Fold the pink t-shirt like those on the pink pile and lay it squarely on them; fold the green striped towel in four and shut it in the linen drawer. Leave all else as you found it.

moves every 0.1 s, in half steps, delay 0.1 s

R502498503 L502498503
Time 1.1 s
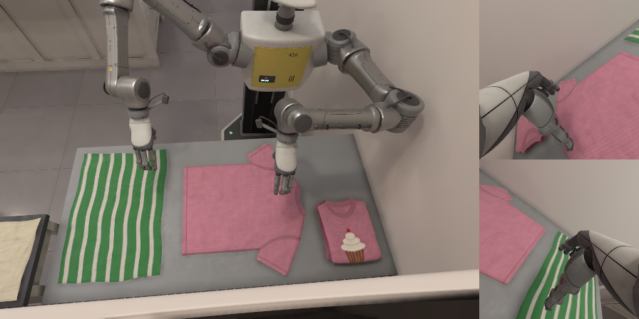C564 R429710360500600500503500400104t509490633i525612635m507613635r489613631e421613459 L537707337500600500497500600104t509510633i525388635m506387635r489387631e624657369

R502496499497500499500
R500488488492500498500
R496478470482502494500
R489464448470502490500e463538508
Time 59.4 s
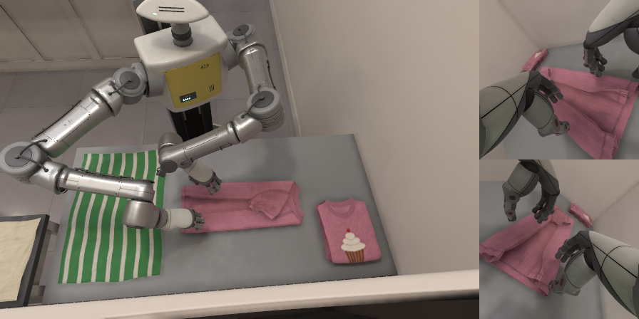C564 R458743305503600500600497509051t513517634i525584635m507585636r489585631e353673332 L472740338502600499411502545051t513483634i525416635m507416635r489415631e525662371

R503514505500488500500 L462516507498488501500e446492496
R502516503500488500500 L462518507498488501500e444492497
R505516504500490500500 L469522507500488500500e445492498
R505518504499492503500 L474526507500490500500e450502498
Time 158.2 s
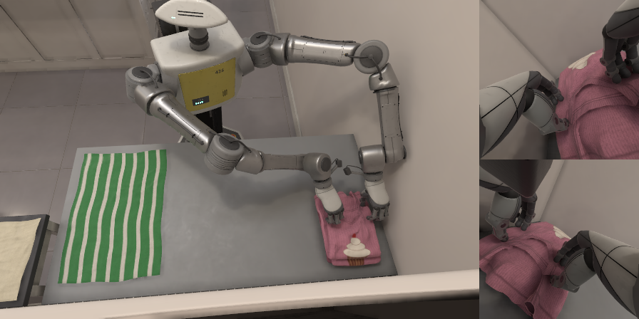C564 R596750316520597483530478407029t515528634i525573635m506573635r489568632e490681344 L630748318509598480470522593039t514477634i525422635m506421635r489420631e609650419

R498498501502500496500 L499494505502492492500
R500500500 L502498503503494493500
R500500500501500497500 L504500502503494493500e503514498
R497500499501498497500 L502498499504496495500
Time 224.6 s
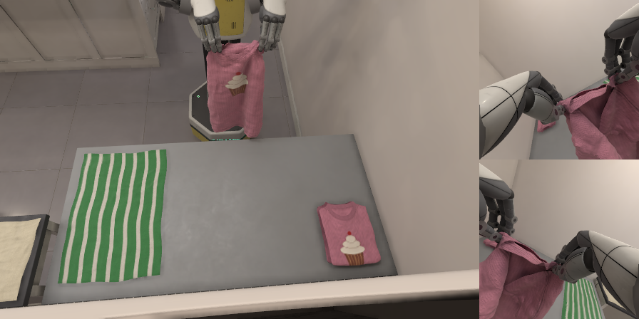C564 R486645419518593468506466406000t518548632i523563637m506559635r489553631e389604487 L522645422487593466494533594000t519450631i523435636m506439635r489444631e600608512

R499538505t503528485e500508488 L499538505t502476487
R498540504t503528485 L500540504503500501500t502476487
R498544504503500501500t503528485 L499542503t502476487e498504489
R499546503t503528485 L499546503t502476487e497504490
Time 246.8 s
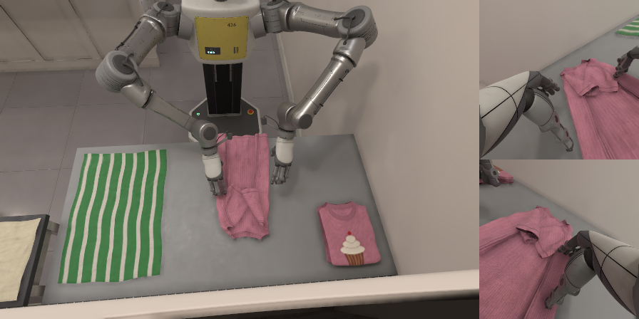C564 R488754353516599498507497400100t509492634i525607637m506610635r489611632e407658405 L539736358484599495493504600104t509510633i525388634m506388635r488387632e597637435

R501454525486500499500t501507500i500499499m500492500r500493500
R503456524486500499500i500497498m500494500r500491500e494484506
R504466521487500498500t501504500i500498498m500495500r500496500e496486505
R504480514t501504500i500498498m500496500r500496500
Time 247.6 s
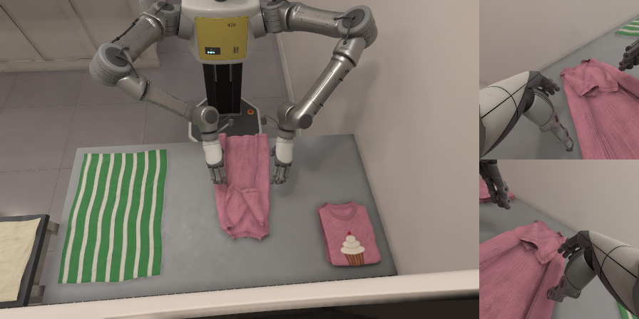C564 R489744358517598486506485401081t511504634i524604636m506600635r489601631e404653407 L539736358484599495493504600104t509510633i525388634m506388635r488387632e597637435

Ri501500500m500499500
R498496501501496502500i501499500 L499498503
R498494501504490502500t500502500i500499500r500499500 Li500500501m500501500r500501500
R499494498504486502500t500500499i500501500r500500499 L500498504
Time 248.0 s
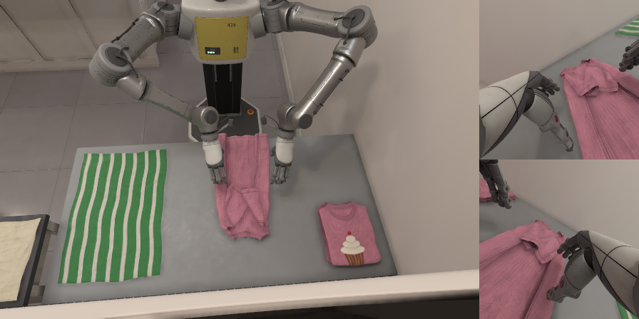C564 R489744358516598487509485401080t511503634i525600636m506599635r489600631e403653408 L539736358484599495493504600104t509510633i525388634m506388635r488387632e597637435

R499494498504484502500t500501500i500498500m500499500r500498500 L501498506501500497500i499501501
R499492498507482503500t500502500i500499500r500499500 L503496505t500499501
R499492498507482503500t500501500i500501499 L503496505m500501500
R501492497507480503500t500501500i500499500m500498500r500499500 L504496507500498500500t500499500r500501500
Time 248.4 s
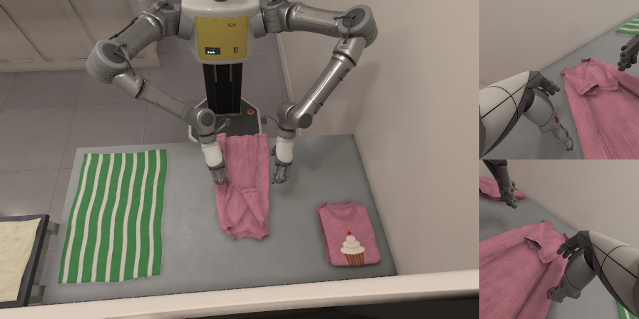C564 R489743357516598493520490403078t511505634i525599636m506598635r489598631e402651409 L540735358485599496493503600104t509509633i524389635m506388635r488388632e597637435

R501494497507480503500t500503500m500499500r500498500 L502498508t500494502i500503501m500503501r500502500
R501492497507480503500t500508500i500495500m500498500 L502496508499498498500t500498500i501500500m500502500
R499494498507480503500t500501500i500498500m500498500 L503496510t500498501i500498500m500501500r500503500
R499494498507478503500i500497500e516474504 L505496509t500494501i500501500m500501500
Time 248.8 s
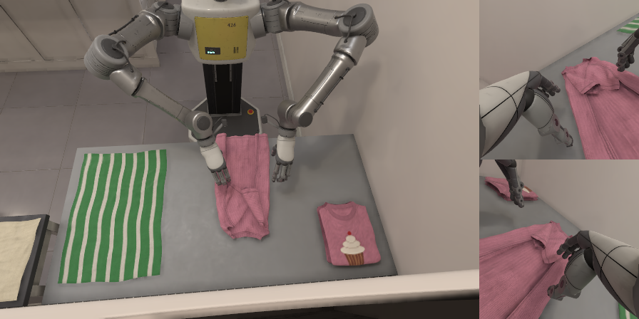C564 R489742356514599499534495406071t512510634i525597635m506596635r489596631e402648410 L540735359486599495492504600098t509505634i525391636m506391636r488390632e598636436

R501494497505476504500t500498500i500497500m500498500r500498500 L505498509499498498500t500499500i500499500m500502500r500501500
R501494497506476506500 L506496510t500500499i500502500m500503500r500502500
R502496499508476505500t500501500i500499500r500499500 L506496510t499501500m500501500r500503500
R502494499508474505500t500503500i500499500r500499500 L506496510499498498500t500502500i500499500r501500500
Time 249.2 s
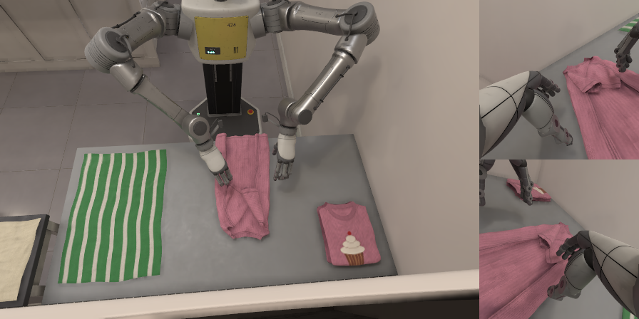C564 R489741356510599506550500413070t512508634i525594635m506594635r489595631e406642411 L542735361487599494491504599095t510504634i525392636m506393635r488393631e599636437

R502496499507474503500t500501500 L506496510t500498500i500501500m500503500r500502500e496494500
R501496497505474504500t500502500i500499500r500498500 L506494510501498497500i500504500m500504500r500503500
R501498497505474504500t500506500i500496500m500498500r500497500 L506496510501498497500i500504500m500504500
R501496497505476504500t500502500i500498500r500498500 L506496510t500498500i500503500m500503500r500503500
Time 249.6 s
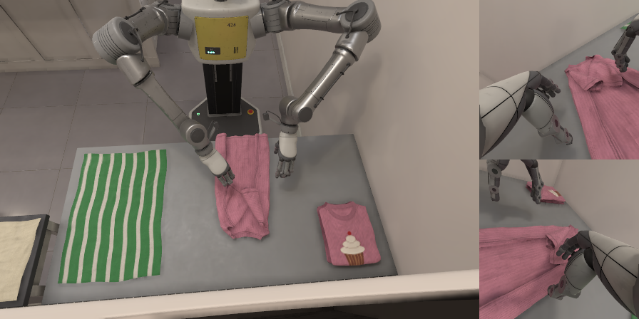C564 R490741355506599512565505424067t512510634i525593635m506594635r489593631e415634412 L543734362488599494490504599090t510502634i525395636m506396635r489396631e599634439

R503496498504482502500t500502500i500498500m500499500e559486504 L505496509t500498500i500503500
R509492499503484501500t500498500m500498500e516512492 L504496507499498498500t500496500i500502500
R499498503502482503500t500499500r500499500e488530484 L502496508t500501500i500499500m500501500r500501500
R491504501504478507500m500498500e495530484 L502496508t500499500i500502500m500502500r500502500
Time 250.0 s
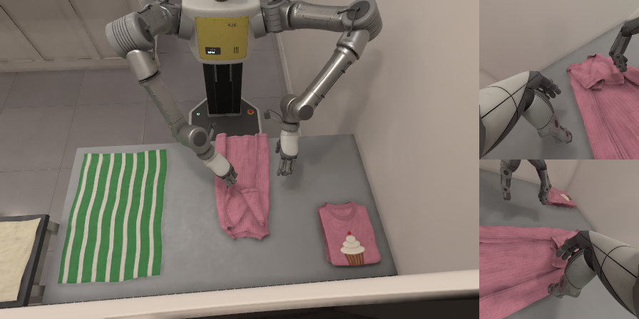C564 R491740355502599515575508434063t512512634i525590635m506592635r489592631e425631413 L545734364489599494488505599085t510499634i524398636m506398635r489398631e600634440

R493506500505472509500t500501500i500499500r500498500e515526486 L505496511499498498500t500497500i500502500r500503500
R503500498503466510500t500503500i500498500 L507496512t500484501i500508501m500504500
R506500499502464511500t500508500i500496500m500498500r500498500e529526487 L509496511499498498500t500501500i500500499m500503500r500502500
R504502500502464511500t500501500i500499500m500499500 L509494511501498497500t500502499i500501499r500502500
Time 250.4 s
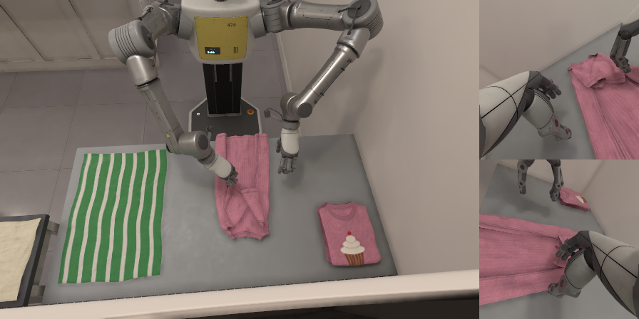C564 R490741354492598517586515451060t512513634i525589635m506590635r489590631e426634411 L546733365490599493488506599073t512491635i524402636m506402635r489401631e601633441

R503504501502466511500t500505500i500497500m500498500r500498500 L506494510501498497500t500503499i500501499m500503500r500504500
R504502500502466511500t500498500i500499500m500498500e525534487 L505494511t500500499i500504500r500503500
R504502500500466512500t500499500r500498500e518540484 L505496511499498498500t501497500i500504500m500503500r500503500
R503504501500468512500m500498500 L506496510t500497500m500501500
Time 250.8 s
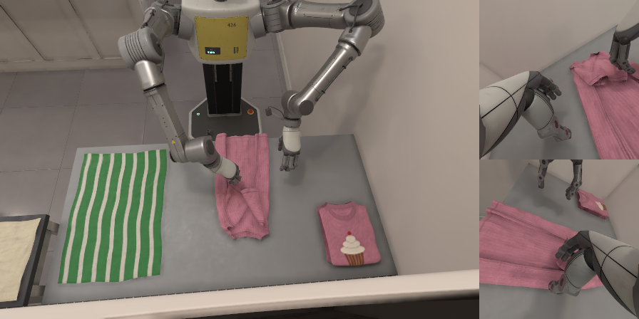C564 R491742354481597514594523474054t513516634i525586635m506588635r489588631e432639409 L548733367491599493486506599074t511495634i524404635m506405635r489404631e602632442

R503506501499472510500t500501500i500499500e513536487 L505496509499498498500t500490500i500506500m500503499r500503500
R504506502501474509500t500503500i500498500r500499500 L506496510501498497500t500499500i500502500m500502500r500501500
R501508502500476507500t500508500i500495500m500498500r500499500e508540486 L503496510501498497500t500499500i500502500m500502500r500502500
R501506502500480507500t500501500i500499500m500499500r500499500e509536488 L503496510t500501500
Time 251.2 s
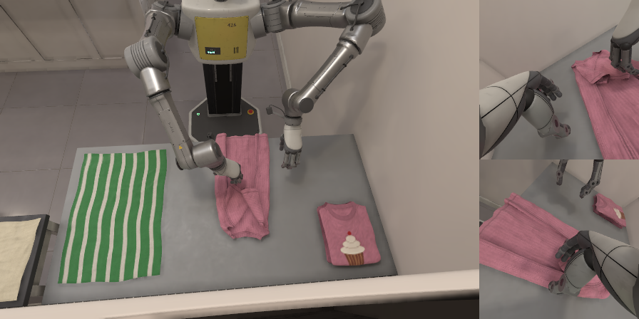C564 R491743353471595509595529493052t513517634i525585635m506586635r489587631e434645407 L550732368492599493485506599065t512490634i524409635m506408635r489407631e603632444

R499508503500484507500m500498500r500498500 L503496510499498498500t500499500i500501500m500502500r500502500
R501506502500488504500e509530492 L504496507t500498500i500502500m500501500
R501508502499490503500t500499500 L504496507t500493500i500505500m500502500r500502500
R498510501499494503500 L501498506t500498500i500501500
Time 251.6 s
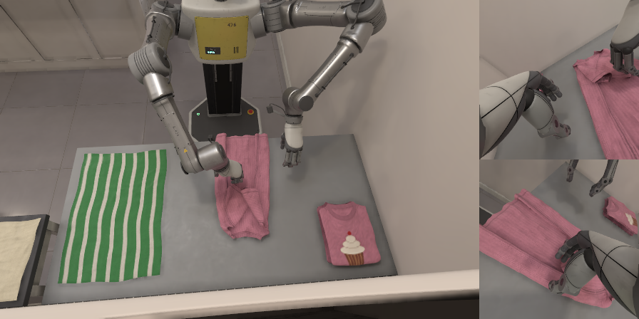C564 R492745353467594506594533504050t513518634i525584635m506584635r489585631e436649405 L551732370493599492484507598063t512489634i524410635m506409635r489408631e603631445

R499510503498496501500i500499500e501528490 L500496507t500496500i500503500m500503500r500502500
R498520504500498500500e491538489 L501496506499498498500t500502500i500499500m500501500r500501500
R494530501e488546488 L501496506t500501500r500501500
R494538501e488552488
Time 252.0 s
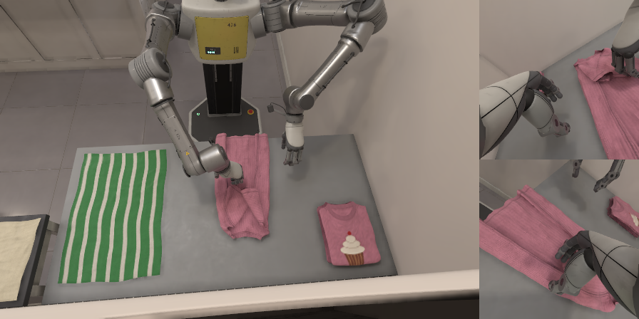C564 R492749353465594505594534506050t513518634i525583635m506584635r489585631e435653404 L552731370494599492483507598058t513486634i524412635m506411635r489410631e604631445

R495538503e491550489 L499498503
R495524503
R497508502
R499498503
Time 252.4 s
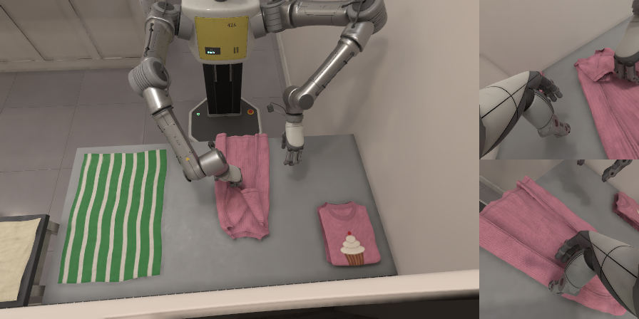C564 R491755353465594505594534506050t513518634i525583635m506584635r489585631e432661402 L552731371494599492483507598059t512487634i524411635m506411635r489411631e604631446

hold
R498498504
R495494510496498500500
R494492518493498500500e484492500
R492494521e477498500
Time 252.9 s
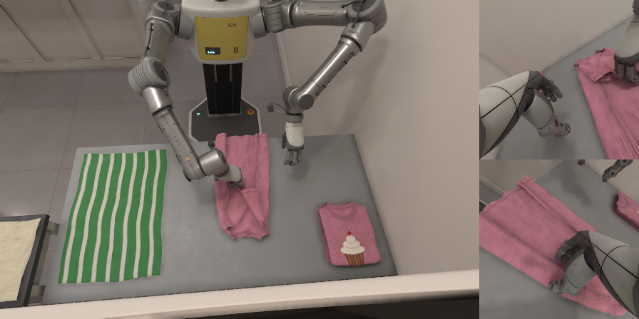C564 R491755354465594504594534506050t513518634i525583635m506584635r489585631e432660403 L552731371494599492483507598059t512487634i524411635m506411635r489411631e604631446

R489498521
R488500514
R485500507
R483500503
